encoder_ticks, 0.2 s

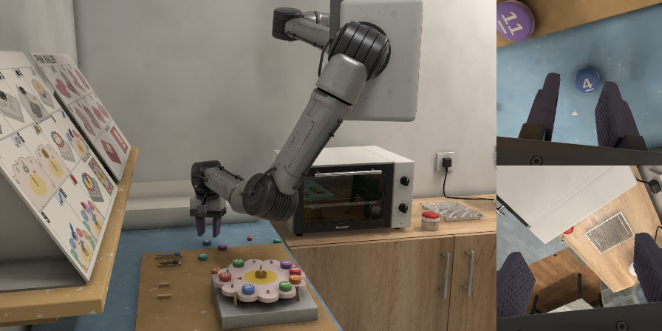R joints 108 31 72 121 72 89 26, 48 -623 488, 0 0 -100, 0 -100 0, 94. L joints 26 6 -49 80 24 -94 136, 461 25 45, 0 0 -100, 100 0 0, 36. Torso joints 493. Base. Camera -22 1325 542, 26 -94 -21, -96 -27 -1
3279,2401,2865,3420,2871,3064,2344,94,2349,2118,1495,2962,2316,977,3592,36,493,0,0,2048

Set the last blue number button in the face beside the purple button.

3279,2401,2865,3421,2871,3064,2343,94,2365,2096,1495,2917,2314,993,3594,36,493,0,0,2048
